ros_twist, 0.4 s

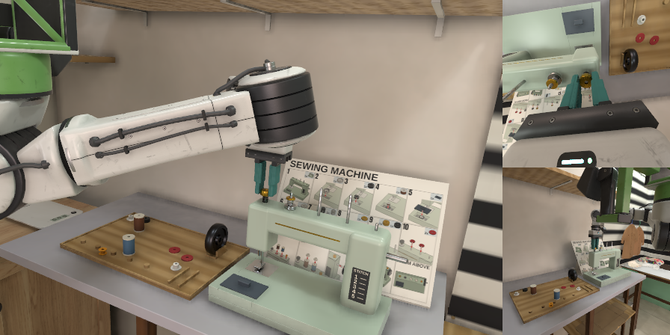R 853 -70 244, 0 0 -100, -20 98 0, 22. Base. Camera 126 -556 540, 78 57 -27, 60 -79 6

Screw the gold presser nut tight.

twist: {linear: {x: 0.001, y: 0.002, z: 0.000}, angular: {x: 0.00, y: 0.00, z: -2.00}}
gripper: {position: 0.014}
cmd_vel: {linear: {x: 0.000, y: 0.000}, angular: {z: 0.000}}
